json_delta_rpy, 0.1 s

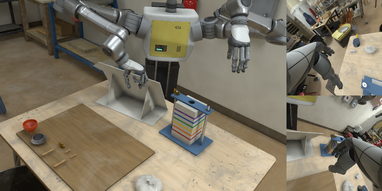R 488 -191 315, -1 0 -100, -16 99 0, 36, tips 14 24 134, 25 77 135, 6 77 135, -11 44 71. L 621 193 514, 0 0 -100, -100 0 0, 104, tips 9 10 133, 25 -112 135, 6 -113 135, -11 -113 131. Base. Camera 1613 -204 953, -85 4 -52, 2 100 6

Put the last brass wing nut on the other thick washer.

{"right": {"position": {"x": 6.0, "y": -16.8, "z": -7.7}, "rotation": {"roll": -0.2, "pitch": -0.1, "yaw": -7.0}}}
